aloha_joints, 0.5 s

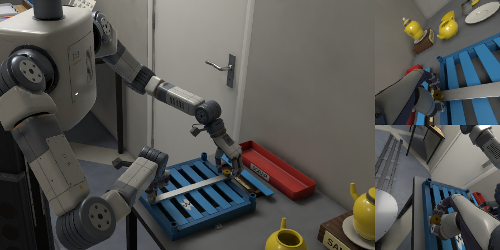R joints 39 26 -84 108 53 -53 -21, 308 53 820, 1 -2 -100, -12 99 -2, 20, tips 16 28 124, 24 63 126, 6 63 125, -10 42 56, -22 42 51. L joints 18 44 -36 96 42 -50 5, 530 244 819, 0 1 -100, -89 45 1, 34, tips 15 -22 124, 24 -71 125, 6 -72 125, -10 -40 66, -22 -39 59. Torso joints 787. Base. Camera 569 -1024 1663, -13 88 -47, 98 17 5
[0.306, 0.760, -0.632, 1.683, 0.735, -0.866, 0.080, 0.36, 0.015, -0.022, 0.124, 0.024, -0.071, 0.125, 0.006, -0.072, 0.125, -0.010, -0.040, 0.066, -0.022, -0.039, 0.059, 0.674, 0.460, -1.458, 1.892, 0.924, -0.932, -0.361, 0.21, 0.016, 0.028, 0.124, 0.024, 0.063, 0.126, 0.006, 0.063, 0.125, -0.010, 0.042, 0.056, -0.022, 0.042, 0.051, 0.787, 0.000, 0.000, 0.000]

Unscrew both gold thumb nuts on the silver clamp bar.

[0.600, 0.740, -0.804, 1.304, 1.560, -1.124, -1.252, 0.36, 0.015, -0.022, 0.124, 0.024, -0.071, 0.125, 0.006, -0.072, 0.125, -0.010, -0.040, 0.066, -0.021, -0.039, 0.059, 0.896, 0.251, -1.577, 1.572, 1.551, -1.251, -1.414, 0.04, 0.016, 0.053, 0.116, 0.022, 0.050, 0.122, 0.006, 0.054, 0.121, -0.010, 0.043, 0.056, -0.021, 0.041, 0.052, 0.787, 0.000, 0.000, 0.000]
